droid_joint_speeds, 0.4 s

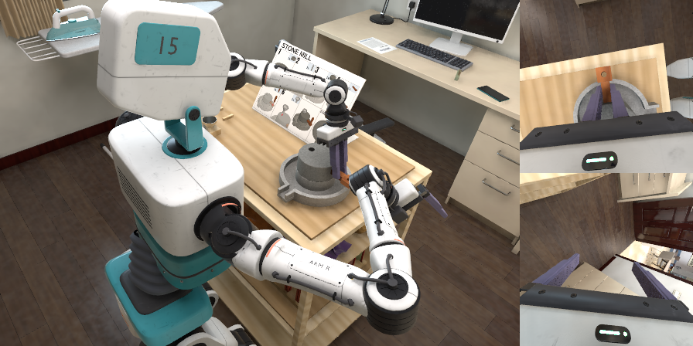R joints 120 71 -113 126 56 -82 -6, 518 -381 1005, 64 -32 -70, 63 -32 71, 128. L joints 111 -2 -112 56 129 -72 -37, 537 -86 973, 1 -26 -97, -100 -4 0, 19. Torso joints 313. Base. Camera -256 -682 1780, 48 59 -65, 80 -60 4

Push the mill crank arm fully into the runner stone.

[0.00, 0.00, 0.00, 0.00, 0.00, 0.00, 0.00, 0.00, -0.01, 0.02, 0.00, -0.01, -0.01, -0.01, -0.02, 1.00, 0.000, 0.000, 0.000, 0.000]
